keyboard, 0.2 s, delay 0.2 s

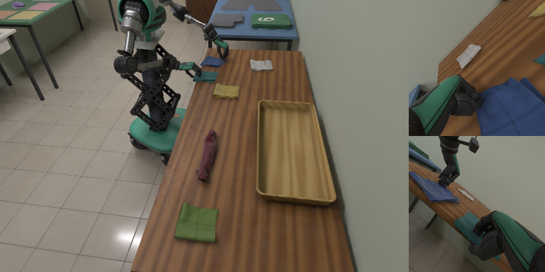R -82 894 1621, 51 86 3, 86 -51 4, 25, tips 15 27 125, 21 67 125, 4 67 126, -13 67 122, -28 69 109. L 100 878 1832, 2 100 0, -95 2 30, 0, tips 14 -43 124, 22 -49 125, 4 -50 125, -13 -47 122, -28 -49 109. Base. Camera 1680, -2 66 75, 100 3 0

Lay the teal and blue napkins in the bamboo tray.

R> x1 middle -1 1 0 L> d4 r1 s1 k1 l2 z5 thumb 1 3 0 index -1 -2 -1 middle 1 -2 0 ring 0 -2 0 little 0 -3 0
